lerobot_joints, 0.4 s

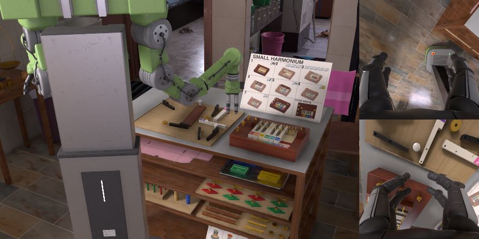R joints 51 4 33 74 122 145 79, 358 -539 897, 0 -1 -100, 99 -13 0, 35, tips 19 -25 147, 18 26 147, -18 25 147, -18 -26 147. L joints 25 -36 94 59 70 -159 134, 398 349 1011, 0 0 -100, 0 -100 0, 126, tips 18 74 147, 18 -74 147, -18 -74 147, -18 74 147. Torso joints 765. Base. Camera -1350 -281 1715, 89 0 -45, -2 -100 -4
{"right_j1.pos": 50.7, "right_j2.pos": 3.8, "right_j3.pos": 33.4, "right_j4.pos": 74.2, "right_j5.pos": 122.1, "right_j6.pos": 144.7, "right_j7.pos": 79.2, "right_grip.pos": 28, "right_thumb_x.pos": 18.9, "right_thumb_y.pos": -25.4, "right_thumb_z.pos": 146.8, "right_index_x.pos": 18.4, "right_index_y.pos": 25.6, "right_index_z.pos": 146.8, "right_middle_x.pos": -18.4, "right_middle_y.pos": 25.2, "right_middle_z.pos": 146.7, "right_ring_x.pos": -18.4, "right_ring_y.pos": -25.8, "right_ring_z.pos": 146.6, "left_j1.pos": 25.5, "left_j2.pos": -36.0, "left_j3.pos": 94.0, "left_j4.pos": 59.0, "left_j5.pos": 69.9, "left_j6.pos": -159.4, "left_j7.pos": 134.5, "left_grip.pos": 100, "left_thumb_x.pos": 18.4, "left_thumb_y.pos": 74.0, "left_thumb_z.pos": 146.6, "left_index_x.pos": 18.4, "left_index_y.pos": -74.1, "left_index_z.pos": 146.5, "left_middle_x.pos": -18.4, "left_middle_y.pos": -74.1, "left_middle_z.pos": 146.5, "left_ring_x.pos": -18.4, "left_ring_y.pos": 74.1, "left_ring_z.pos": 146.5, "t1.pos": 765.4, "forward.pos": 0.0, "left.pos": 0.0, "turn_left.pos": 0.0}

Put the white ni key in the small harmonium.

{"right_j1.pos": 39.3, "right_j2.pos": 3.3, "right_j3.pos": 21.4, "right_j4.pos": 82.6, "right_j5.pos": 128.2, "right_j6.pos": 137.2, "right_j7.pos": 118.9, "right_grip.pos": 28, "right_thumb_x.pos": 18.9, "right_thumb_y.pos": -25.5, "right_thumb_z.pos": 146.8, "right_index_x.pos": 18.4, "right_index_y.pos": 25.7, "right_index_z.pos": 146.8, "right_middle_x.pos": -18.4, "right_middle_y.pos": 25.3, "right_middle_z.pos": 146.7, "right_ring_x.pos": -18.4, "right_ring_y.pos": -25.3, "right_ring_z.pos": 146.5, "left_j1.pos": 25.5, "left_j2.pos": -36.1, "left_j3.pos": 94.0, "left_j4.pos": 59.0, "left_j5.pos": 70.0, "left_j6.pos": -159.4, "left_j7.pos": 134.5, "left_grip.pos": 100, "left_thumb_x.pos": 18.4, "left_thumb_y.pos": 74.0, "left_thumb_z.pos": 146.6, "left_index_x.pos": 18.4, "left_index_y.pos": -74.1, "left_index_z.pos": 146.5, "left_middle_x.pos": -18.4, "left_middle_y.pos": -74.1, "left_middle_z.pos": 146.5, "left_ring_x.pos": -18.4, "left_ring_y.pos": 74.1, "left_ring_z.pos": 146.5, "t1.pos": 765.4, "forward.pos": -0.1, "left.pos": -0.1, "turn_left.pos": 0.0}
